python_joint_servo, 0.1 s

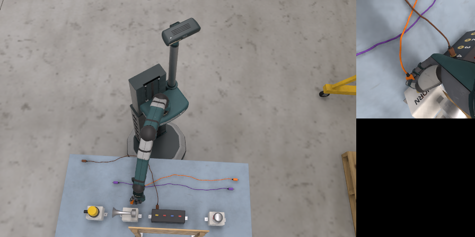R joints 46 55 83 26 -108, 465 -477 888, -14 -69 -72, 50 58 -65, 9, tips 22 33 124, 22 58 126, 7 57 125. Torso joints 709. Base. Camera 878 -536 3116, -31 27 -91, 56 83 5
arm.servo_j([0.809, 0.964, 1.450, 0.446, -1.887])
arm.gripper.move(0.009)
arm.move_thumb(0.022, 0.033, 0.124)
arm.move_index(0.022, 0.058, 0.126)
arm.move_middle(0.007, 0.057, 0.125)
torso.move(0.709)
base.move(0.000, 0.000, 0.000)

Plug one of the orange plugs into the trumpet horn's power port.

arm.servo_j([0.810, 0.946, 1.483, 0.420, -1.988])
arm.gripper.move(0.000)
arm.move_thumb(0.020, 0.059, 0.113)
arm.move_index(0.021, 0.041, 0.119)
arm.move_middle(0.006, 0.046, 0.118)
